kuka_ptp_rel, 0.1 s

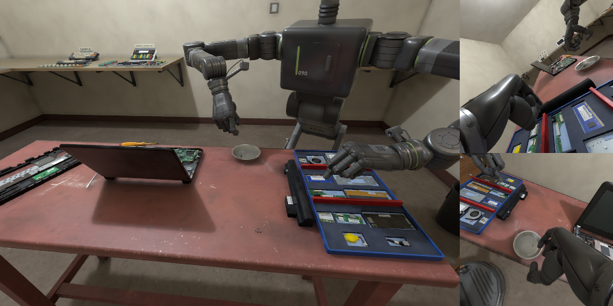R joints 92 57 -88 116 87 -55 38, 447 -129 79, -33 25 -91, 86 48 -18, 20, tips 17 22 107, 17 72 108, 6 44 74, -10 41 66, -22 39 60. L joints 95 67 -109 101 10 23 65, 535 190 76, 32 -53 -78, -41 67 -62, 0, tips 22 -44 80, 18 -45 124, 6 -43 75, -10 -41 67, -22 -38 60. Torso joints 176. Base. Camera 990 224 399, -68 -49 -54, -57 82 -2

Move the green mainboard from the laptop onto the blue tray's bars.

R: PTP_REL {A1 0.00, A2 -0.06, A3 -0.01, A4 -0.08, A5 0.02, A6 -0.01, A7 -0.02}
L: PTP_REL {A1 -0.03, A2 -0.05, A3 0.01, A4 -0.10, A5 0.02, A6 0.06, A7 0.00}
SET_base({forward 2.7, left -7.8, turn_left 2.01})
